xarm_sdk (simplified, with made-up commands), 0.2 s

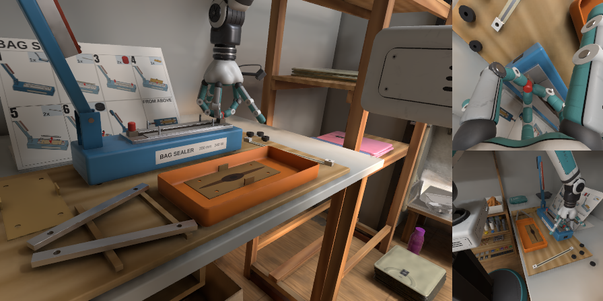R 609 34 98, 0 0 -100, -4 100 0, 15, tips 0 -15 133, 113 -37 129, 9 13 133, -9 13 133, -113 -36 129. Base. Camera 34 494 264, 72 -61 -33, -63 -78 6
arm.set_servo_cartesian([609.4, 34.3, 98.0, 180.0, 0.0, -177.5])
arm.set_gripper_position(81)
arm.move_thumb(0.0, -15.3, 133.1)
arm.move_index(112.6, -37.0, 129.3)
arm.move_middle(8.9, 12.5, 132.9)
arm.move_ring(-9.4, 13.0, 132.9)
arm.move_little(-112.9, -36.4, 129.2)
base.move(0.0, 0.0, 0.0)

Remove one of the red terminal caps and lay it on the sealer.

arm.set_gripper_position(0)
arm.move_thumb(0.0, -14.8, 132.3)
arm.move_index(112.5, -36.2, 130.0)
arm.move_middle(8.6, 12.2, 132.1)
arm.move_ring(-5.9, 8.4, 132.0)
arm.move_little(-112.3, -36.6, 128.9)
base.move(0.0, 0.1, 0.0)
